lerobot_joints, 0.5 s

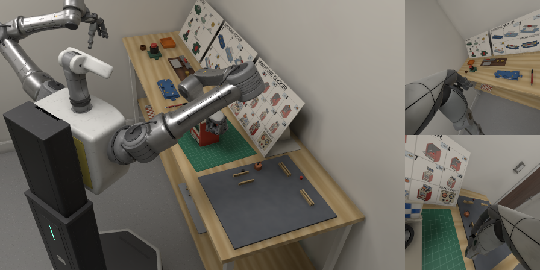R joints 114 62 -112 120 -92 94 -31, 483 -260 150, 0 -1 -100, 25 -97 1, 0, tips 18 40 122, 19 64 123, 7 48 71, -11 45 63. L joints 66 102 -24 137 94 -96 74, 465 380 379, 0 0 -100, -95 -32 0, 104, tips 9 10 133, 25 -112 135, 6 -113 135, -11 -113 131. Torso joints 625. Base. Camera -575 -926 1148, 64 44 -63, 59 -81 3
{"right_j1.pos": 114.3, "right_j2.pos": 61.9, "right_j3.pos": -111.6, "right_j4.pos": 120.3, "right_j5.pos": -92.0, "right_j6.pos": 93.6, "right_j7.pos": -31.1, "right_grip.pos": 0, "right_thumb_x.pos": 17.9, "right_thumb_y.pos": 39.8, "right_thumb_z.pos": 121.9, "right_index_x.pos": 18.9, "right_index_y.pos": 64.3, "right_index_z.pos": 123.1, "right_middle_x.pos": 6.9, "right_middle_y.pos": 48.2, "right_middle_z.pos": 70.7, "right_ring_x.pos": -10.6, "right_ring_y.pos": 45.4, "right_ring_z.pos": 62.9, "left_j1.pos": 66.5, "left_j2.pos": 101.9, "left_j3.pos": -24.1, "left_j4.pos": 136.6, "left_j5.pos": 94.3, "left_j6.pos": -96.1, "left_j7.pos": 74.2, "left_grip.pos": 100, "left_thumb_x.pos": 8.8, "left_thumb_y.pos": 9.9, "left_thumb_z.pos": 133.1, "left_index_x.pos": 24.9, "left_index_y.pos": -112.5, "left_index_z.pos": 134.8, "left_middle_x.pos": 6.5, "left_middle_y.pos": -112.6, "left_middle_z.pos": 135.3, "left_ring_x.pos": -11.4, "left_ring_y.pos": -113.3, "left_ring_z.pos": 131.3, "t1.pos": 624.5, "forward.pos": 0.0, "left.pos": 0.0, "turn_left.pos": 0.0}

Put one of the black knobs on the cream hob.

{"right_j1.pos": 116.1, "right_j2.pos": 43.2, "right_j3.pos": -105.7, "right_j4.pos": 102.8, "right_j5.pos": -82.2, "right_j6.pos": 97.0, "right_j7.pos": -31.0, "right_grip.pos": 0, "right_thumb_x.pos": 17.8, "right_thumb_y.pos": 44.5, "right_thumb_z.pos": 120.4, "right_index_x.pos": 19.6, "right_index_y.pos": 59.7, "right_index_z.pos": 121.4, "right_middle_x.pos": 6.9, "right_middle_y.pos": 48.2, "right_middle_z.pos": 70.3, "right_ring_x.pos": -10.6, "right_ring_y.pos": 46.2, "right_ring_z.pos": 62.2, "left_j1.pos": 66.7, "left_j2.pos": 101.8, "left_j3.pos": -24.0, "left_j4.pos": 136.5, "left_j5.pos": 94.4, "left_j6.pos": -96.3, "left_j7.pos": 74.2, "left_grip.pos": 100, "left_thumb_x.pos": 8.8, "left_thumb_y.pos": 9.9, "left_thumb_z.pos": 133.1, "left_index_x.pos": 24.9, "left_index_y.pos": -112.5, "left_index_z.pos": 134.8, "left_middle_x.pos": 6.5, "left_middle_y.pos": -112.6, "left_middle_z.pos": 135.3, "left_ring_x.pos": -11.4, "left_ring_y.pos": -113.3, "left_ring_z.pos": 131.3, "t1.pos": 623.2, "forward.pos": 0.0, "left.pos": 0.0, "turn_left.pos": 0.0}
